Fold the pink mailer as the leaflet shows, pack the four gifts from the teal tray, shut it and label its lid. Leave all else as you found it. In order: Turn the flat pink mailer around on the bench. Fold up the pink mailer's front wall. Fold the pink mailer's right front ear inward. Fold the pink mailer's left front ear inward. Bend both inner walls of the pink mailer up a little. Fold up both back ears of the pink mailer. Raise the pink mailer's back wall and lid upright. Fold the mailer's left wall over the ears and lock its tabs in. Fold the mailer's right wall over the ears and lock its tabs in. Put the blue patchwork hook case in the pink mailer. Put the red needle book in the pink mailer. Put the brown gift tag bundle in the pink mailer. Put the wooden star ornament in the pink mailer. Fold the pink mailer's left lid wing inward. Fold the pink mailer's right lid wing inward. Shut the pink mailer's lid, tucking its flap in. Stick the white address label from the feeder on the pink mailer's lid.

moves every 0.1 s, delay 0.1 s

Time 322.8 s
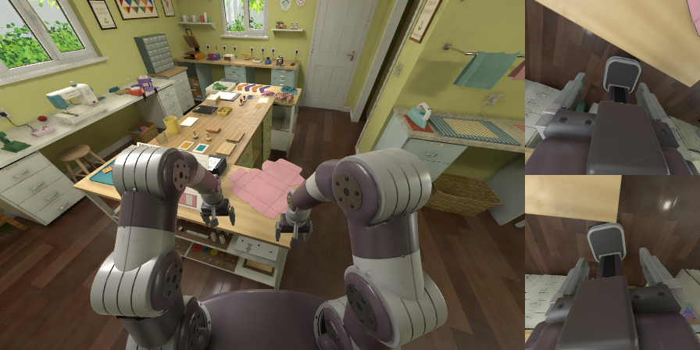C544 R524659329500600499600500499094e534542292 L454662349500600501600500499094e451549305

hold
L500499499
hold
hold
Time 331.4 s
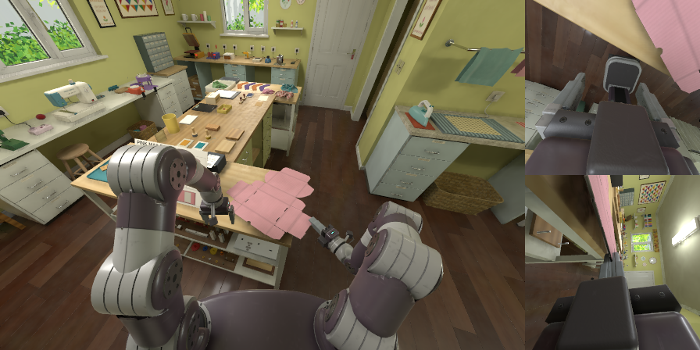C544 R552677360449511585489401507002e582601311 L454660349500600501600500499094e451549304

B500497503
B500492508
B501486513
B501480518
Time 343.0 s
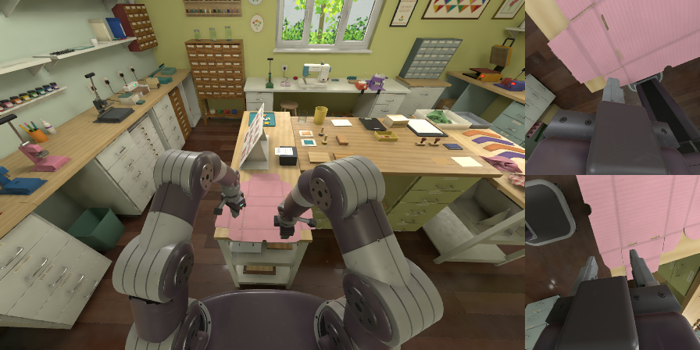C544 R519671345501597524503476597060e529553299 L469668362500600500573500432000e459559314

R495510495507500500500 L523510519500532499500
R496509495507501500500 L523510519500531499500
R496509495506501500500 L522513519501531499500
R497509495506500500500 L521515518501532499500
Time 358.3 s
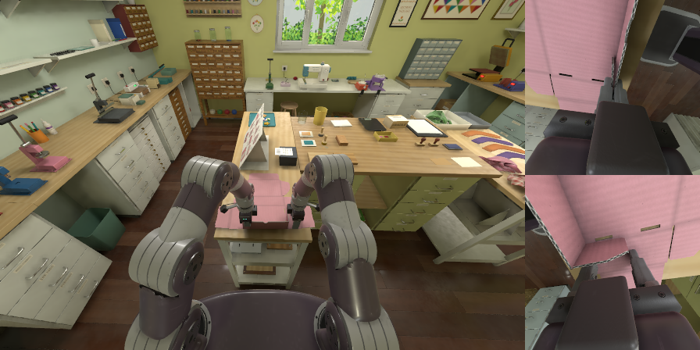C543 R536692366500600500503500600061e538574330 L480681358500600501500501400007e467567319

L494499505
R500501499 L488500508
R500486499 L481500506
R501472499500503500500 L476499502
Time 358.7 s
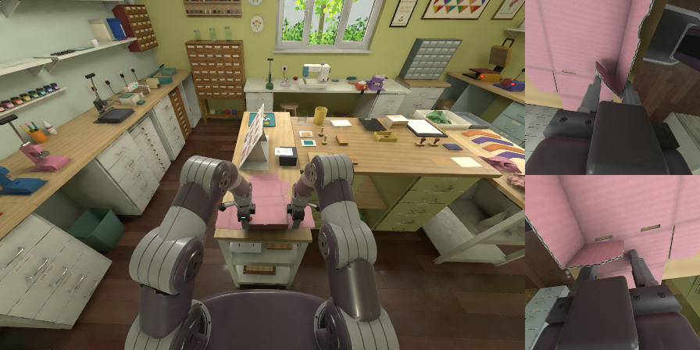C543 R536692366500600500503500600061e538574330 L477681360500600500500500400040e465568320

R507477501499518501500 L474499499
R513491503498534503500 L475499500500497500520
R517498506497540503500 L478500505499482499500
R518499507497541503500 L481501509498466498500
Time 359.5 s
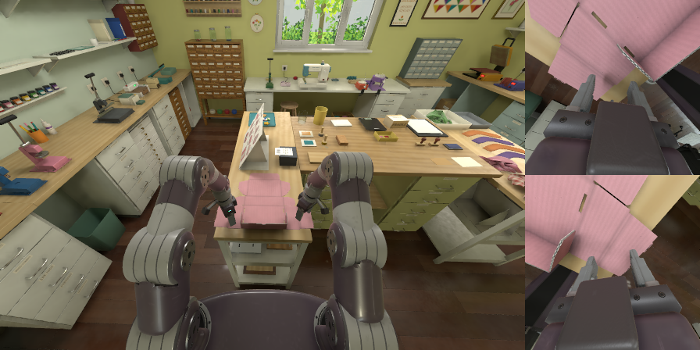C544 R547684370492600497581508558061e548571328 L458682366505600497557494418060e452570323

R516506506498537503500 L482501510497458497500
R514512505498531503500 L482502511497459497500
R508515503499519501500 L482508511498462498500
R502516500500506500500 L485514509498468498500
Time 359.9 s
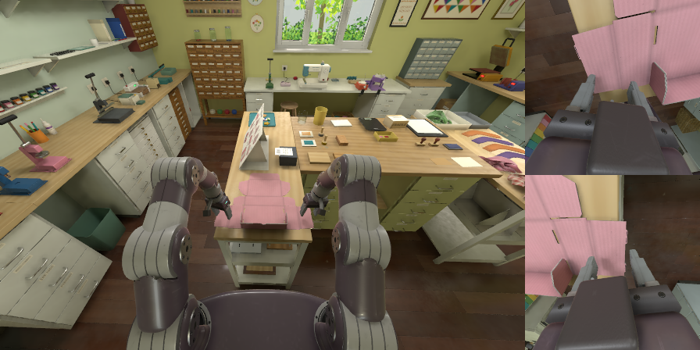C544 R554686373486599499599514505061e555575330 L450683371512599498595488470060e445573326

R499513499 L491516505499482499500
R500510499 L497516501
L500514498
L500509499
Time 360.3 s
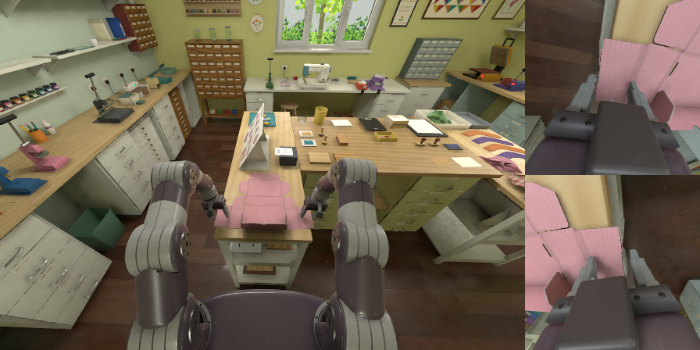C544 R555693373486599500599514499061e556579332 L446690374514599499599486500060e442579329

L500504499
hold
R499500499
hold
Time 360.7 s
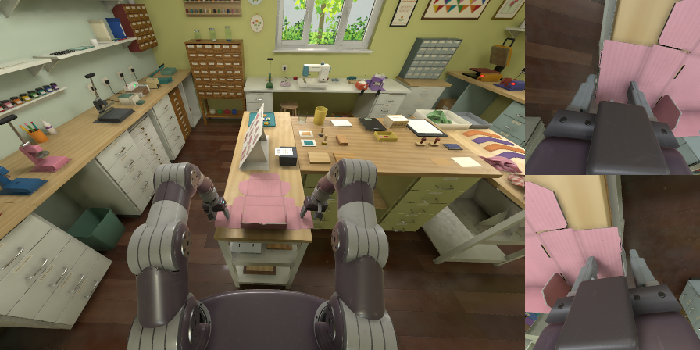C544 R555693373486599500599514500060e556579332 L446692374514599500599486499060e441581330

R499500498 L500500499
R493499496500501500500 L502500502500501500500
R487500494500502500500 L504499505500502500500
R487500496500502500500 L506500503500502500500
R491500497 L507500501
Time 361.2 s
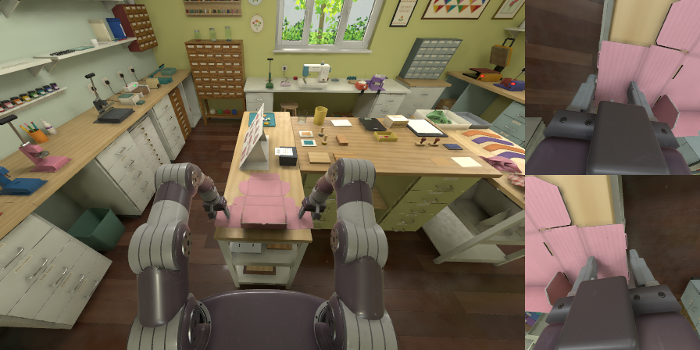C544 R552693372486599500599514498060e554579332 L446692375514599499599486498060e442582331

R494500499
R495500499 L505500499
hold
hold
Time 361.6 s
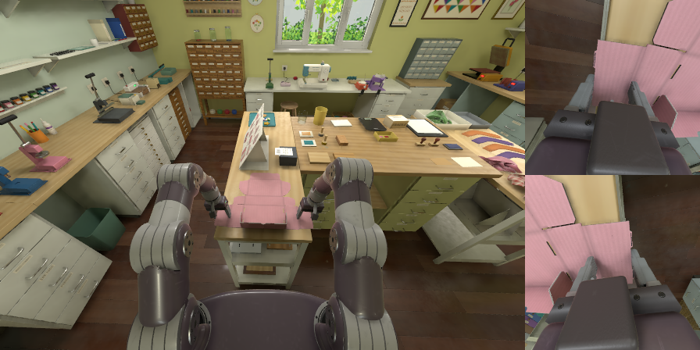C544 R550693372487599500599513497063e553578332 L447692376513599500599487497063e443582331

R496499498500500495500 L504498498500500505507
R496497498500500490500 L504497498500500510500
R496497498499499489500 L504497499500500511500
R496496499499499491500 L504496499500500509500
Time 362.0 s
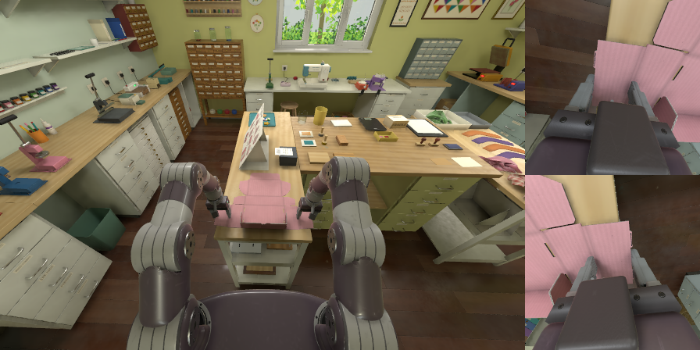C544 R551692372496600500600504496063e549577331 L447692375504600500600496497063e446580331

R495492500500499499500 L505492499500500501500
R493486500501499507500 L507486499500500493500
R490481499501500509500 L510481499500500491500
R487480499500500508500 L513480499500500492500
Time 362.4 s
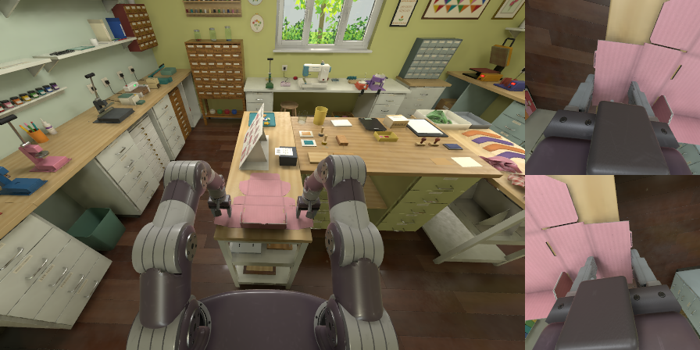C544 R550689372501600500600499497063e547574330 L448688375499600500600501497063e448578329

R484482499 L516481499500500494500
R482485499500499503500 L518484499
R487491499 L512491499
hold
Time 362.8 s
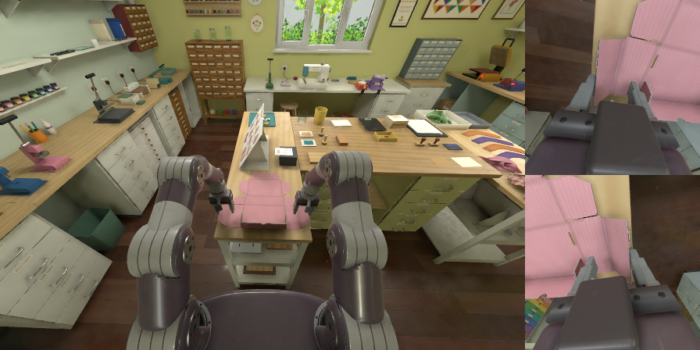C544 R544680372494600500600506497061e545569327 L454680375506600500600494496061e449572327

hold
hold
R510503499 L491504499
R521508499 L480508500
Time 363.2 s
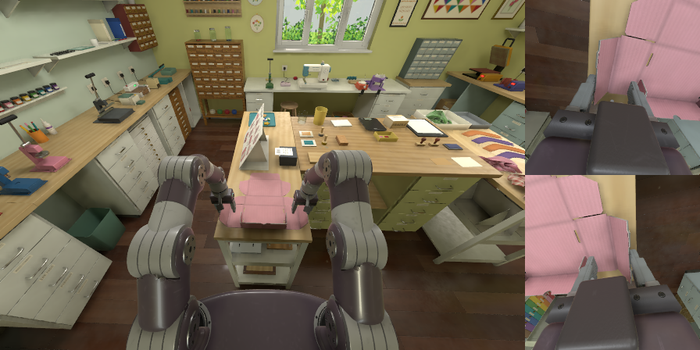C544 R543680372494600500600506498061e545568327 L454679375507600500600493496061e450572326

R522512499 L479512500
R517512501500500500484 L484512501501499500485
R500499510501500500500 L500500509
R483486520502500501500 L517486520502500500500
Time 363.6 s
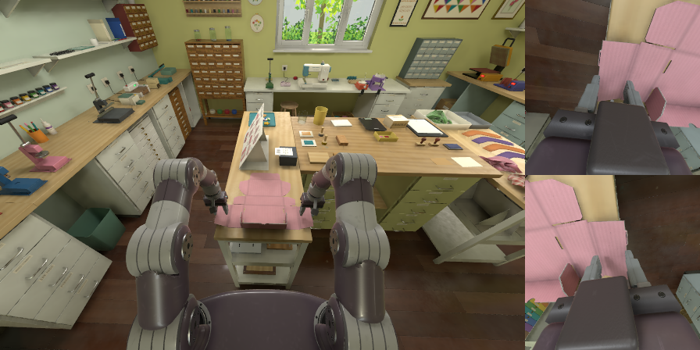C544 R551685372493600500600507497045e550572328 L447684376507600500600493497045e445575328

R475490530503500501500 L525490530503501499500
R475502538503500501500 L525502536503500499500
R482513540503500501500 L519513538503500499500
R489519536 L512520536
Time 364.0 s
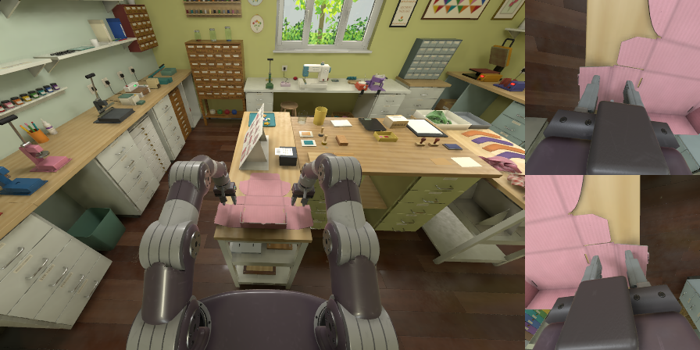C544 R541683388492600503600508498045e545577332 L457682391508600503600492497045e450581332

R495518521 L506519521
R499514506 L502514505
R500511498 L500510498
R500509498 L500508498
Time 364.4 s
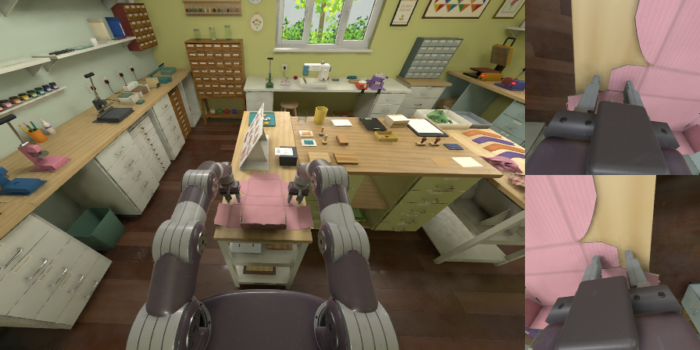C544 R539691395491600504600509498045e544589336 L460690397509600504600491496045e452593337

R500505499501500500500 L500505500
hold
L500503500
hold
R499502500 L501502500
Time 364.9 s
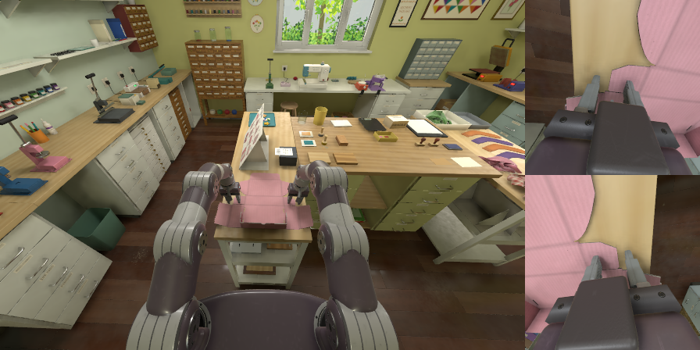C543 R539692396492600505600508498044e544591338 L460691398508600504600492496045e452595338

R494501501500501500500 L506501502501501499500
R489499502 L511499503
R488499501500501501500 L513499502501501499500
R491499500 L510499500
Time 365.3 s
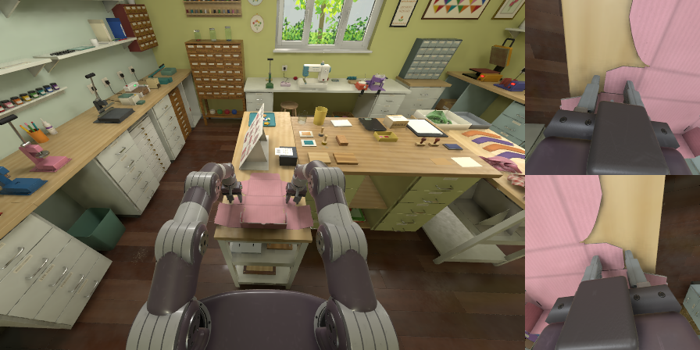C544 R537692396492600505600508497045e542591338 L463691399509600505600492496046e453595338

R495499499 L506499499
hold
hold
R496499498 L504499498
R496498498 L505498498
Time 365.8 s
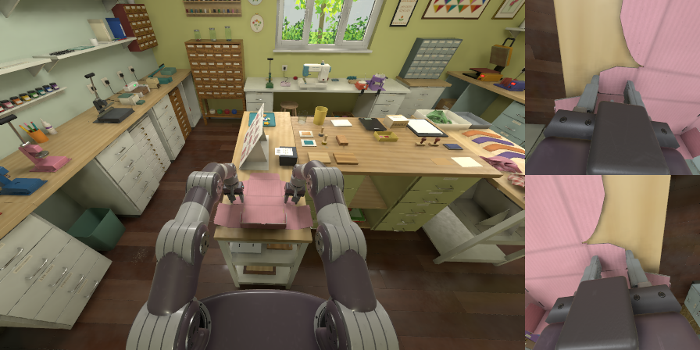C544 R535692396493600505600508496047e541591337 L464691399508600505600492495047e454595337

R496494499 L505495499
R495490499 L505490499
R494488499 L506487498
R494489498 L506489498
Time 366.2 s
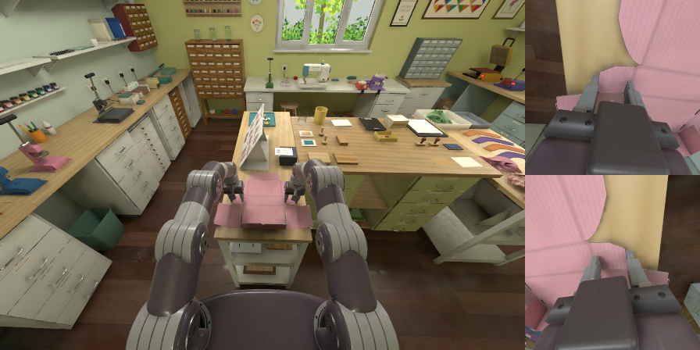C544 R535689396493600505600507496047e541590337 L464688399508600505600493495048e455594337

R498498498 L502498499
R503508499 L497507499
R505513499 L495512499
R504512499 L496512499
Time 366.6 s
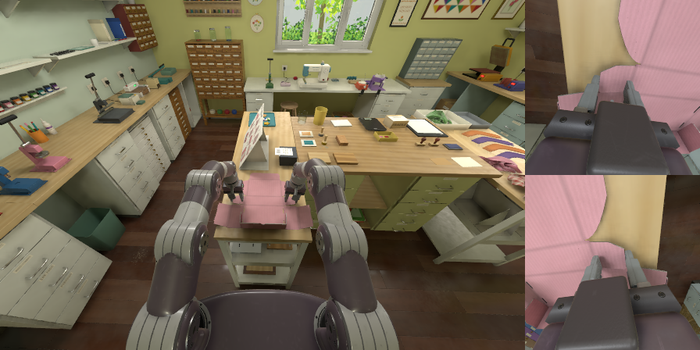C544 R536690396492600505600508496045e541589337 L464689399508600505600492495045e454593337

R499505499 L501506498
R494498498 L506498498500500500500
R493492499 L507492499
R493485499 L507485499
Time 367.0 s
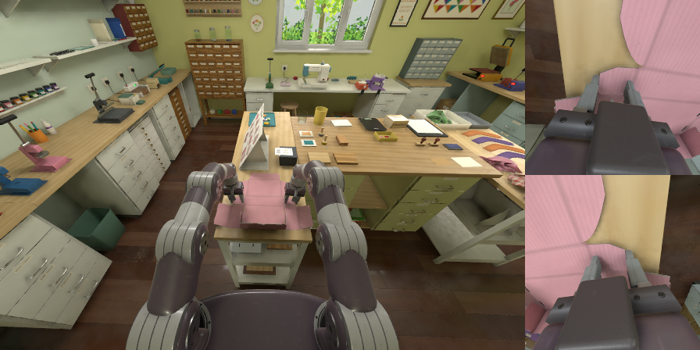C544 R535691396492600505600508496047e541591337 L464691398508600505600492495048e454595338

R490481499 L510481498
R486480499 L513480498
R483483499501500504500 L517483498500501496500
R481487499501499508500 L519486498500501492500
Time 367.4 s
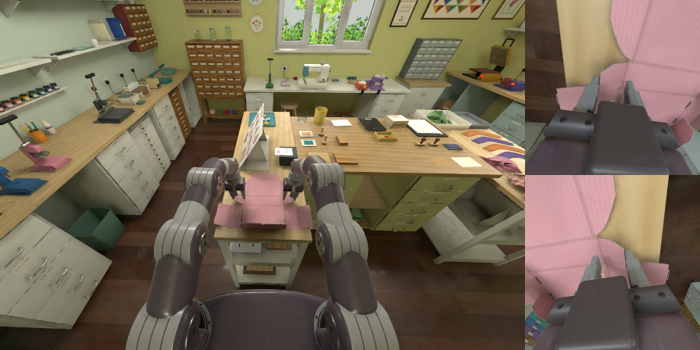C544 R532683396492600506600508496046e539586336 L468682399508600505600492495046e456590336

R480488500503499511500 L520488498502501489500
R480490500506499513500 L521491497505501486500
R479495499507498514500 L522495497506502485500
R478500498507498514500 L522500497506502486500
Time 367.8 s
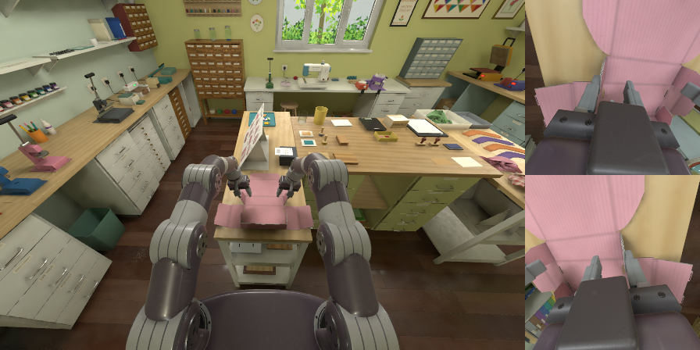C544 R523679396476596512597524499045e539581333 L477678398525596509597475493045e456585334

R479505500506499512500 L521506498505501488500
R482510500504499510500 L519510499503501490500
R484513500502499507500 L516513499501501493500
R487515499500499504500 L513515498500501496500
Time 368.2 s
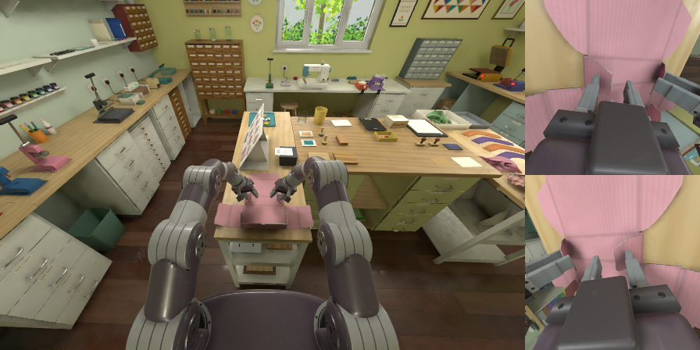C544 R514682397461590518592539503045e540582334 L485682398540590514591461489045e456586334

R492513499 L508513498
R496510499 L504509499
R498505499 L502505499501500499500
L501503499
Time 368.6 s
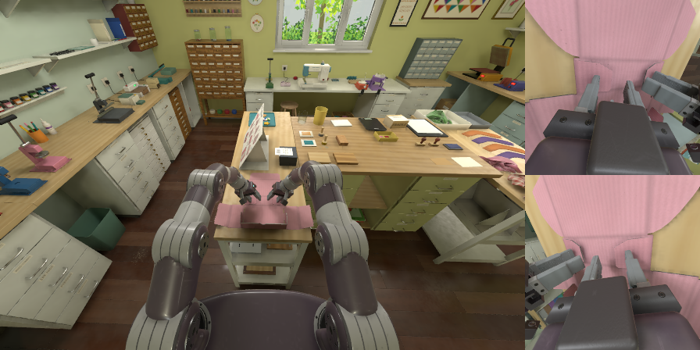C544 R511687397459589517591541503045e538587336 L489687397542590514590459488046e457591335

hold
hold
R504492498500501497500 L496492499500499503500
R509482498500502493500 L491482499500498508500
R515479498500502488500 L484479499500498512500
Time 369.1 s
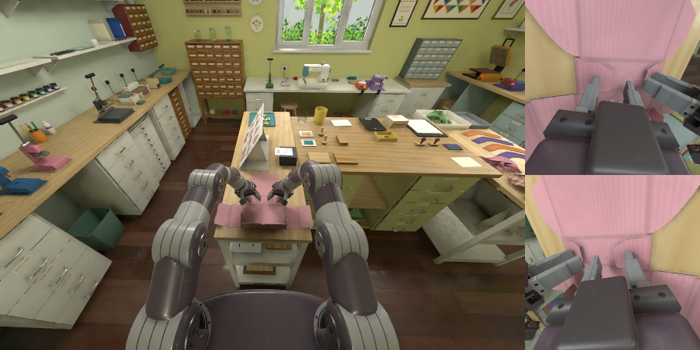C544 R512686396461590518592539503045e538586335 L488686397541590514591461489045e457590335

R520484497499502485500 L479484499500498514500
R523492498499503484500 L476491500500497515500
R524497502499503485500 L477495499501497515500
R517500515501502487500 L491487489501499506500
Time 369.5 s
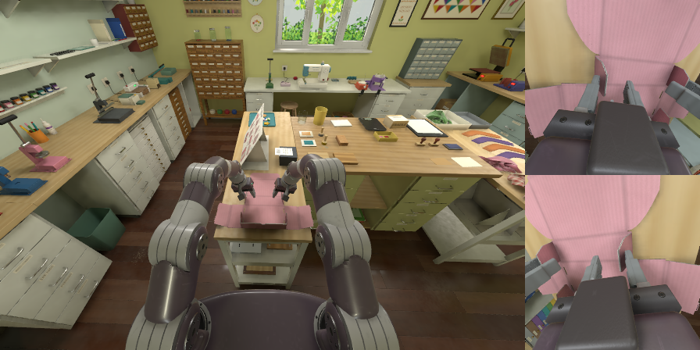C544 R520680396480596518598520499045e536579333 L479679398522596516597479492045e458583333

R509501527502502490500 L507477476500501496460
R505501532502502491500 L522483470499502491460
R504501531502502492460 L532496471499502490469
R507506518502501495460 L534509475499502490500
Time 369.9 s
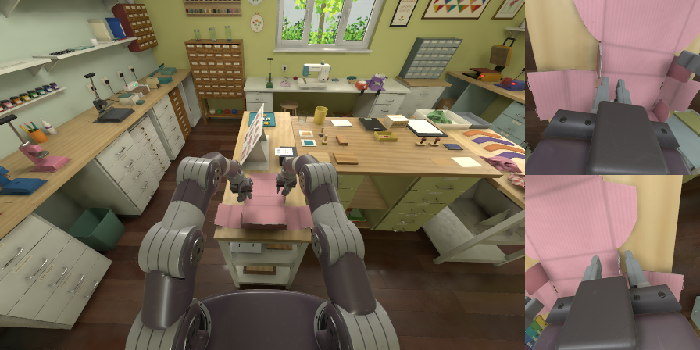C544 R525681406496598519600504497045e534588336 L482673389523596517597478491002e459573327

R509511505502500498460 L532517479499501491500
R506512498501500499488 L524524485500501494500
R502511495 L515527492
R499506497 L508524496
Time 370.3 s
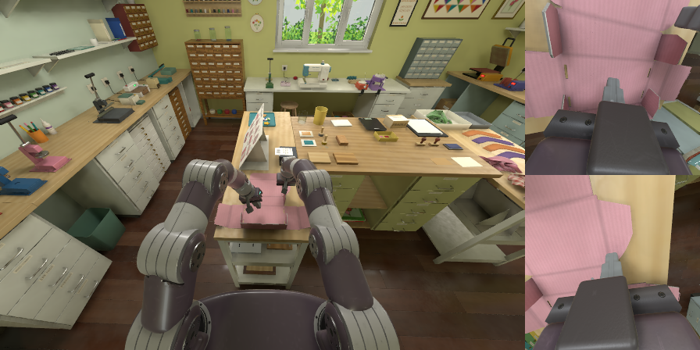C544 R527685410501598520600500496000e534595338 L494681380534593515594467490000e463576325

L505518498
R500499498 L502512498
L500509498
L500508499
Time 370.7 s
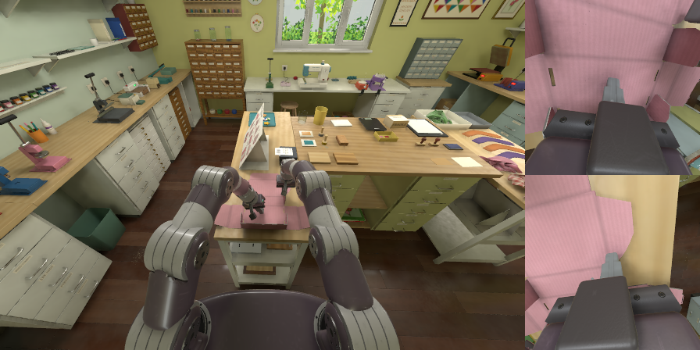C544 R527687410501598520600500496000e534595338 L497690379535593515594466490000e465582327

L500510499
L500510499
hold
hold
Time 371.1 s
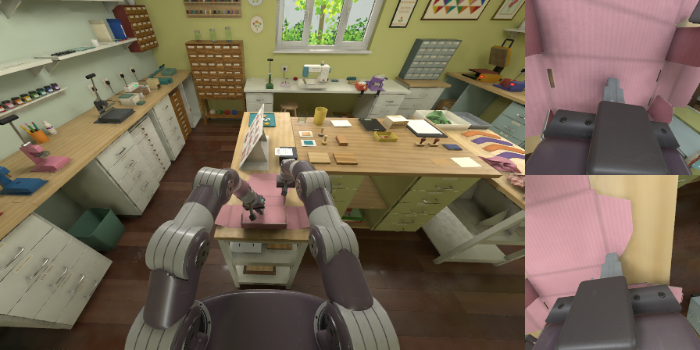C543 R528687411501598521600500496000e534596339 L497691381535592516593466489000e465584330

hold
hold
hold
R500500501
hold
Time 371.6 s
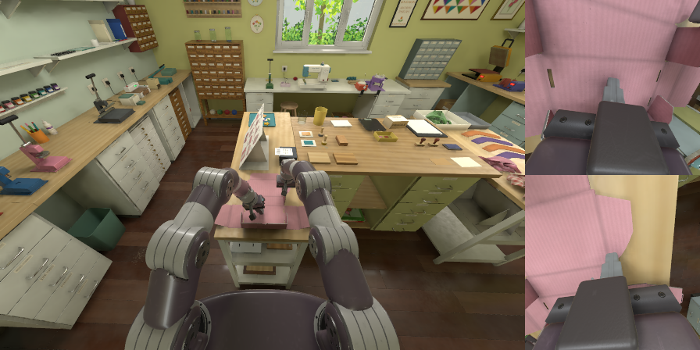C543 R528687411501598520600500496000e534596339 L497691381535592515593466489000e465584330

R500499501
hold
hold
hold
R503494493
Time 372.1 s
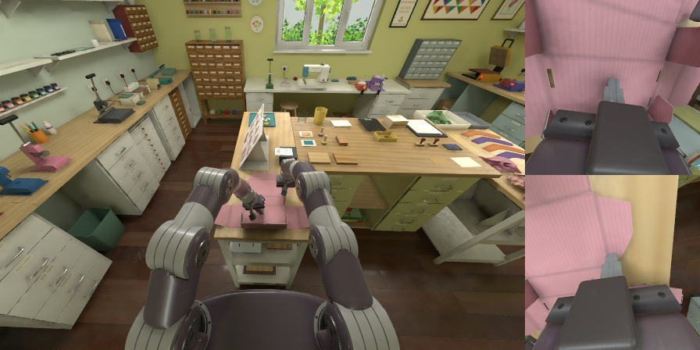C543 R528687411501598520600500496000e534596339 L497691381535592515593466489000e465584330

R505487486
R503483483501500500500
R501482482502500500500
R500484479502500500500
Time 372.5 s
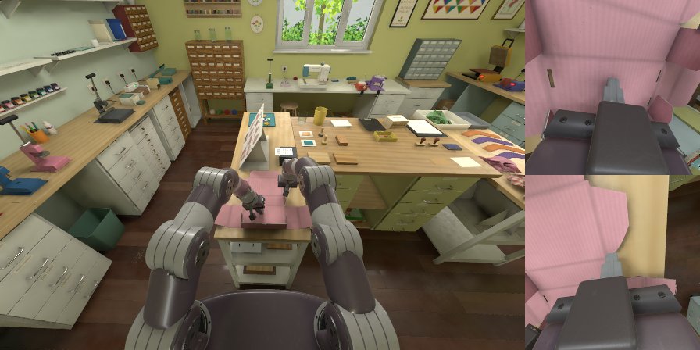C543 R529682407501598522600500496000e534587336 L497691381536592515593466489000e465584329

R500486475501500500500
R500490473501500499500
R500494473502500499500
R500499475502500500500
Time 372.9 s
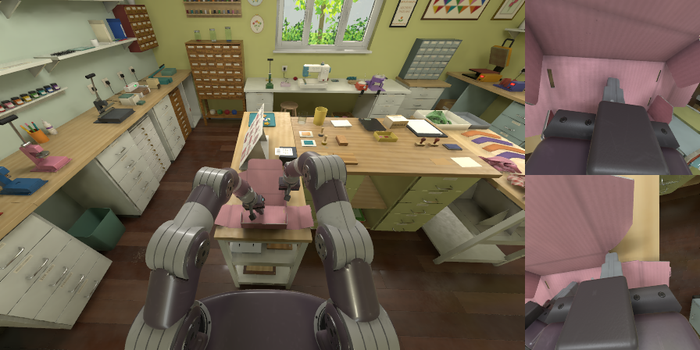C543 R529676397501596527600500496000e534574330 L497691381536592515593466489000e465584329

R500503477502500500500
R499506482
R499508487
R500509493
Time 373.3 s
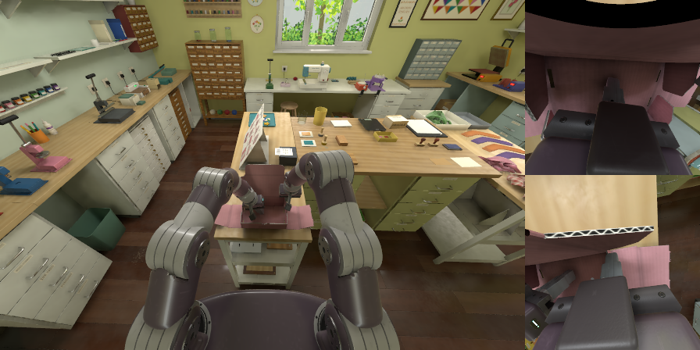C543 R528676388501595532600500496000e534567326 L497691381535592515593466489000e465584330

R500509498
R500508500
hold
hold
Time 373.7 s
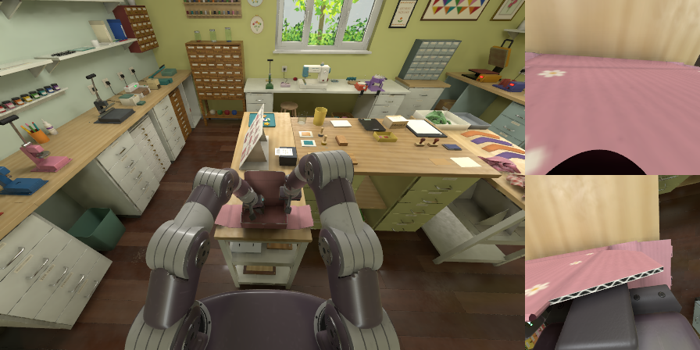C543 R528677386501595531600500496000e534568326 L497691381535592516593466489000e465584330

hold
L494483496498500501500
L486457493497500502500
R500506502501500499500 L472449495498499503500
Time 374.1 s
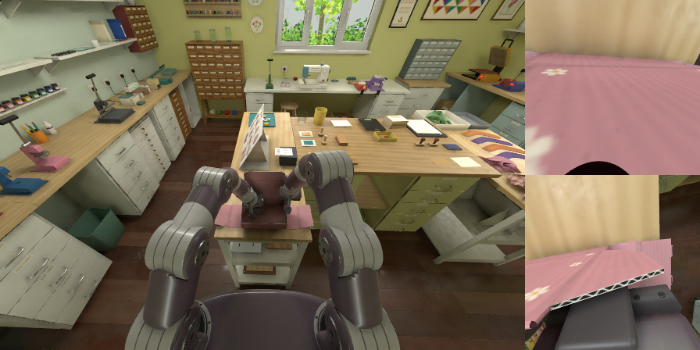C543 R528677386501595530600500496000e533567325 L496688380535593514594466490000e464581329

L458458496497499503500
L446477498496500502500
L437492501496500502500
L434500502497500503500
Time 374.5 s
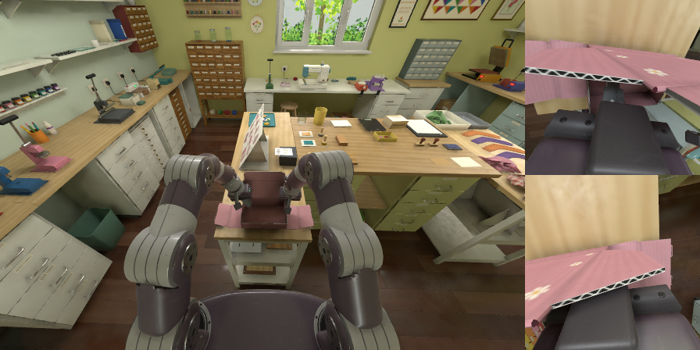C543 R528677386501595531600500496000e533567326 L479671379532594511595469492000e454568323

L434503502497500503500
L438513501497500503500
L442524501497499503500
L454532500
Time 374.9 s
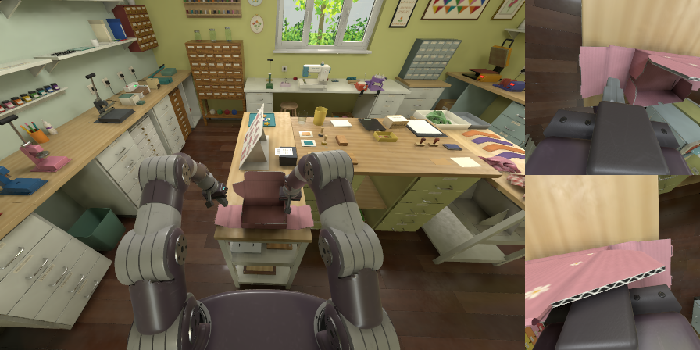C543 R528677386502595531600500496000e534567325 L451673380529595507596471493000e440571325

L468535500498500502500
L484531500
L496523500499500502500
L501512500
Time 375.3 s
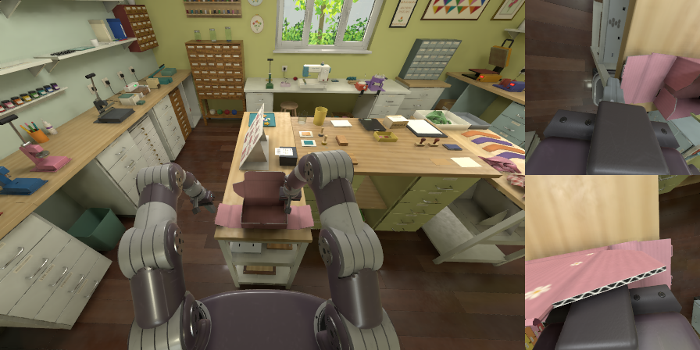C543 R528677386502595531600499496000e534567325 L436687380528596504596473494000e432582330

hold
L500500499
hold
L501500499
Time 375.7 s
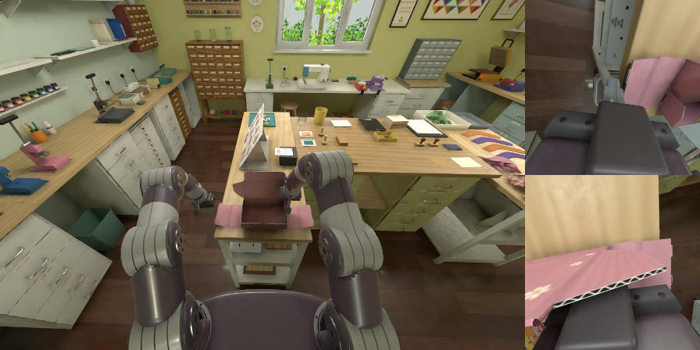C543 R528677386502595531600500496000e534567325 L436690380526596504596474494000e432585331

R501507502 L507501497502499500500
L513498494504499500500
L518482495503500498500
L523468498500500495500
